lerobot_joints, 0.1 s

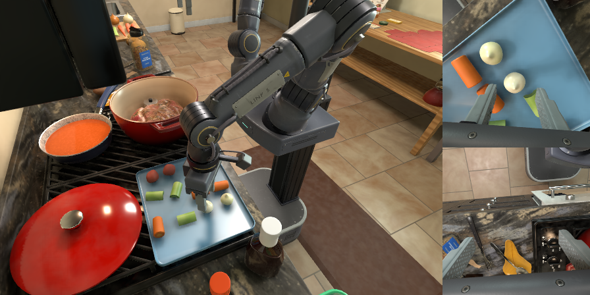R joints -3 -18 -6 98 -22 99 -6, 266 -346 302, 0 0 -100, 0 100 0, 110. L joints 31 25 17 93 -31 61 -41, 463 385 65, 0 0 -100, 65 76 0, 51. Torso joints 589. Base. Camera 575 742 575, -29 -67 -68, -92 40 0
{"right_j1.pos": -3.5, "right_j2.pos": -18.5, "right_j3.pos": -6.2, "right_j4.pos": 98.0, "right_j5.pos": -22.1, "right_j6.pos": 98.6, "right_j7.pos": -6.1, "right_grip.pos": 100, "left_j1.pos": 30.5, "left_j2.pos": 25.0, "left_j3.pos": 16.8, "left_j4.pos": 92.6, "left_j5.pos": -30.7, "left_j6.pos": 60.9, "left_j7.pos": -41.4, "left_grip.pos": 46, "t1.pos": 588.9, "forward.pos": 0.0, "left.pos": 0.0, "turn_left.pos": 0.0}

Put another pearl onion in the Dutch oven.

{"right_j1.pos": -3.5, "right_j2.pos": -18.5, "right_j3.pos": -6.2, "right_j4.pos": 98.0, "right_j5.pos": -22.1, "right_j6.pos": 98.7, "right_j7.pos": -6.0, "right_grip.pos": 100, "left_j1.pos": 30.6, "left_j2.pos": 25.7, "left_j3.pos": 16.5, "left_j4.pos": 93.2, "left_j5.pos": -31.2, "left_j6.pos": 59.7, "left_j7.pos": -41.1, "left_grip.pos": 46, "t1.pos": 588.9, "forward.pos": 0.1, "left.pos": 0.1, "turn_left.pos": 0.0}
